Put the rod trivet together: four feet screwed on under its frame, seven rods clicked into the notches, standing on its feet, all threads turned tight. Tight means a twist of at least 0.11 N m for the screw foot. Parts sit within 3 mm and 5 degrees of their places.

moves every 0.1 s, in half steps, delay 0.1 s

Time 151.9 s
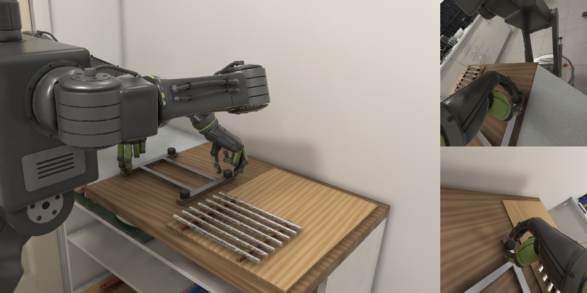C521 R508619516501600500600500508033t515524624i524571625m506571626r490540561l478540554e512546450 L438620522501600501486499599029t515475623i524431625m506430625r490458558l478459552e370547546

R501496496500398502500r500500502l501499504 L500494498500400500500l501503504e420480491
R502496498502398502500r500500502l501500504 L500496498500408500500r500500504l501502504
R503498497502398502500r500500502l500500502e540488429 L499498496500418500500r500500502
R503496497502402500500r500500502 L499496496500430498500r500500502l500500502
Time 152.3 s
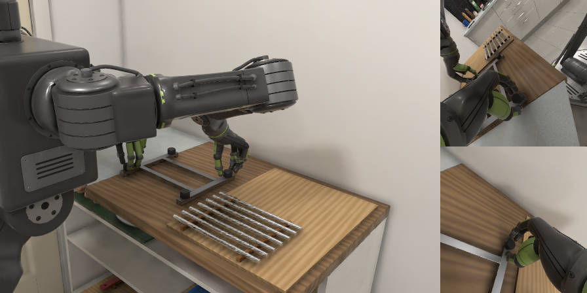C521 R508619516500600499566501575033t515523624i524571625m506571626r490540564l479539559e523541435 L438620523500600501425499566032t514477624i524429625m506430625r490459564l479461557e353543545

R501498496502412500500r500500502e516480463 L499496496500444498500t500501500e477486493
R502500498502426502500 L499496496500452500500r500500501l500500502
R504498501502440502500 L498498498500456500500e489506496
R504498501502450500500e503506495 L500498498500458500500
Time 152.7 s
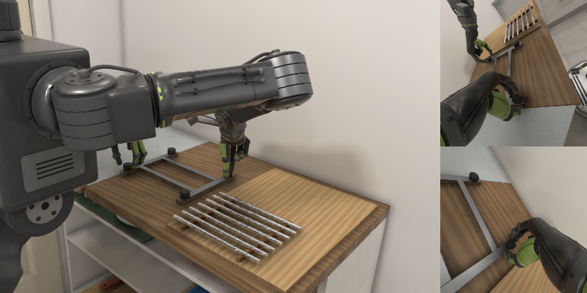C521 R508619516500600499509501600033t515523624i524571625m506571626r490540566l479539560e526536427 L438619522501600502405500530033t514477624i523429625m506430625r490460566l478461559e348540543

R502496500502456500500 L500498498500454500500
R500498498500460500500 L500498498500448500500
R500498498500458500500 L499500496500442502500
R500500498500452500500 L500500498500432500500
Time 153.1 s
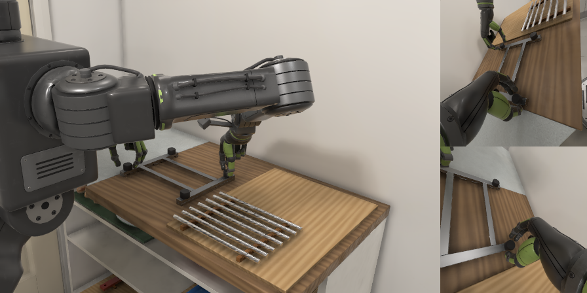C521 R508619516500600499481501598033t515523624i524571625m506571626r490540566l479539560e527539425 L438619522500600501400500500033t514477624i523429625m506430625r490459566l478461560e345544542

R500500498500446500500 L502500498502422500500
R500500498500438500500 L502500498502412500500
R500502498500428500500 L503500497500404500500e583542514
R500502498500420500500 L503500497500402500500e602538512
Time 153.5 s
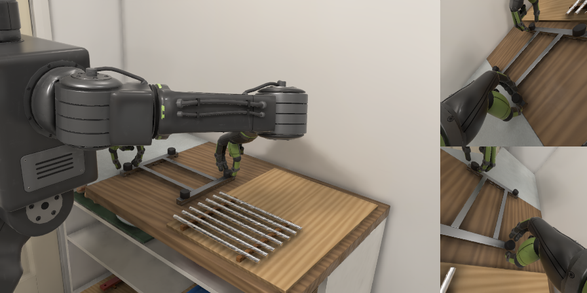C521 R509619516500600499439501579033t515523624i524571625m506571626r490540566l479539560e527550426 L438620522500600501421501439033t514477624i523429625m506430625r490459566l478461560e351553543

R498500500502410500500 L502502498502400500500e615532506
R498500500502426500500 L500502498502422502500
R497500497500464500500 L498500498502462502500
hold
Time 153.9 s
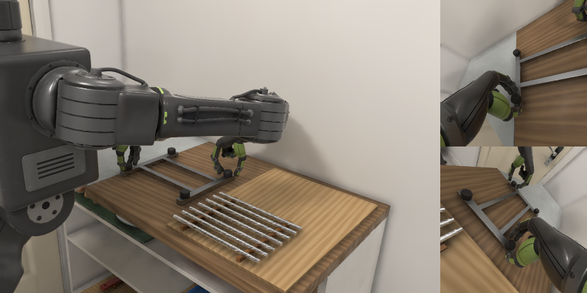C521 R509620516499600500406499535033t515523624i524571625m506571626r490540566l479539560e519557439 L439620522501600501472501404033t514477624i523429625m506430625r490459566l478461560e371560545

R499496496500498498500
L499498496500500502500
hold
hold
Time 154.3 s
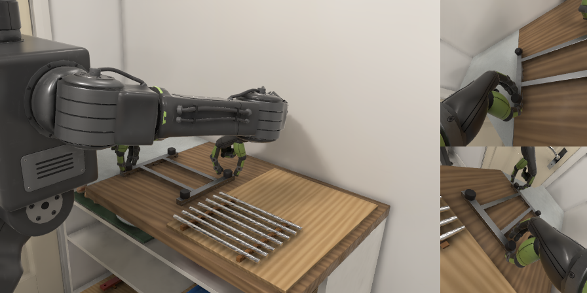C521 R508620516499600500406499533033t515523624i524571625m506571626r490540566l479539560e519557440 L439620521500600501473501404033t514477624i523429625m506430625r490459566l478461560e373561544

hold
hold
R498500498
hold
hold
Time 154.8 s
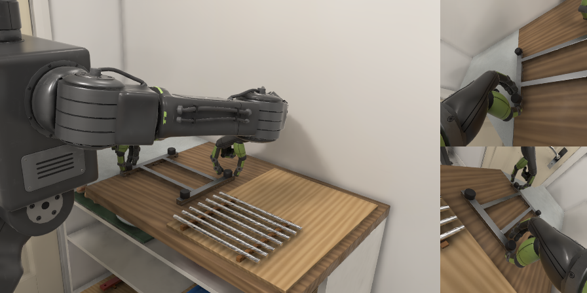C521 R508620516500600500406500533033t515523624i524571625m506571626r490540566l479539560e518557440 L439620521500600501473501404033t514477624i523429625m506430625r490459566l478461560e373561544

hold
Rt500504500i500495500m501494500 L498498500t501495500i500504500m500504500
R500498500
R500498500500502500500t500504501i500494500m500494500 Lt500495500i500505500m500504500
Rt500504500i500496500m500496499 Lt500496500i500505500m500504500
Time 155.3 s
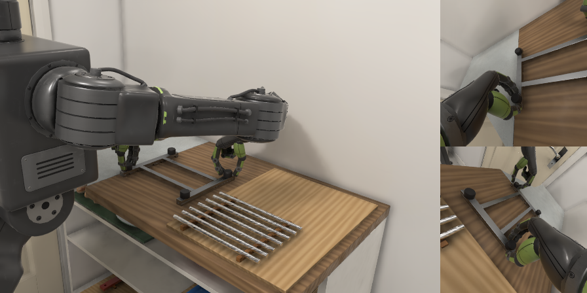C521 R509620516500600500406500534025t515527624i524566626m507566626r490540566l479539560e518557440 L439620521500600501473501404025t515473624i523433625m506433625r490459566l478461560e372561544

Rt500504500 L500498500500502500500t500499500i500502500m500501500
R498498498500508498500t500506498i499497499m500496498l500500499 L500498498500510500500t501491498i499504499m500504499r500500499l501499499
R498498498500536498500t501513496i499493497m499493497r500500497l501500498 L498498498500544500500t502478492i499510496m500509496r500500497l501499498
R501496496500564500500t502517494i499491497m499491497l501500497e537484440 L498498498500582500500t503469487i498514495m500514494l501500497e415460504
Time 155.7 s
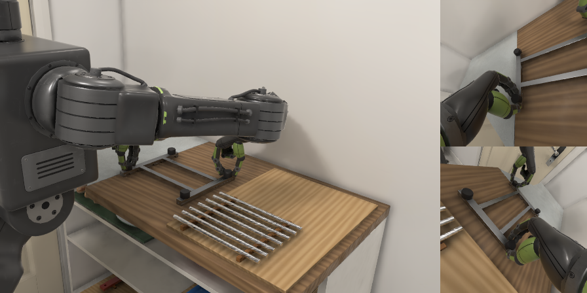C521 R508620517500600500408501540020t515529624i524564625m507564625r490540566l479539559e519557439 L439620522500600501466501406020t515470624i523436625m506435625r490459565l479461559e372560544

R501496496502574500500r500500497 L498498498500594498500t503473489m500512495r500500497l500500497
R498496498502572500500t503518494i498490497m500491496r500500497l501500497 L498496498500594498500t502473489m499514494r500500497
R498494498502564500500r500500497 L497496497500586498500t502475490m499513495l501500498e427458488
R498494498500558500500r500500497l500500498 L498498500498578498500t501477491r500500497l501499498
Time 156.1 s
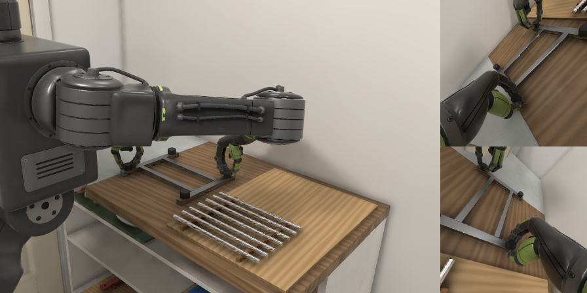C521 R509621516501600500436501577018t515530624i524563625m506563625r490540562l479539556e526553427 L439620522499600501419500441017t516468623i523436625m506435625r490460562l479461556e353553544

R498494498500552500500m500492497r500500497l500500498 L498498500498570500500t501479492i499512496m501512495l500499498
R498496498502548500500 L498498498500564500500t500480493i499511497m501510496r500499497l500500498
R498496498502542500500t502517495i499491497r500501498l500501498e495444513 L498498498500556498500t500481493i499510497l500500498e498484500
R498496498500538502500 L500498498498548498500t500482494i498509497m500510496r499499498l500499498
